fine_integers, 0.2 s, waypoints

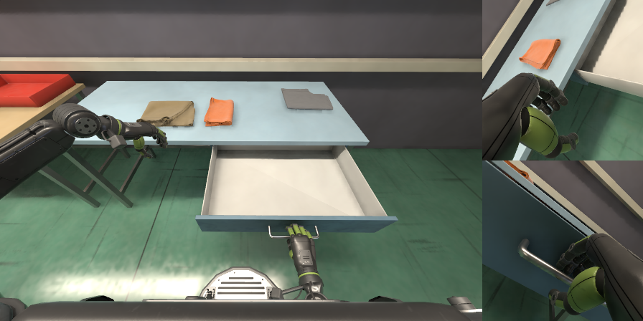R 285 -181 733, 63 1 -78, 78 -1 62, 30, tips 15 24 124, 21 69 125, 5 69 125, -13 70 122, -27 72 109. L 504 304 972, 8 0 -100, -82 57 -7, 44, tips 15 -17 124, 21 -76 125, 4 -76 125, -13 -77 122, -28 -79 109. Base. Head 0 49. Camera 99 1 1377, 66 0 -75, 0 -100 0
28477,-18056,73295,18464,18293,6635,2983,1458,2430,12428,2091,6932,12535,474,6892,12492,-1254,6989,12175,-2708,7226,10947,50351,30351,97220,-14202,27150,-534,4365,1480,-1741,12417,2141,-7605,12504,403,-7606,12520,-1254,-7651,12155,-2766,-7860,10938,0,0,0,13,8498

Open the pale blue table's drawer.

27704,-18015,73824,18392,18445,6499,3054,1531,2395,12393,2095,6939,12534,372,7092,12593,-1297,6945,12189,-2722,7285,10881,50362,30349,97216,-14210,27166,-517,4387,1490,-1716,12418,2138,-7550,12577,407,-7612,12516,-1251,-7658,12152,-2760,-7878,10936,18,1,0,29,8498
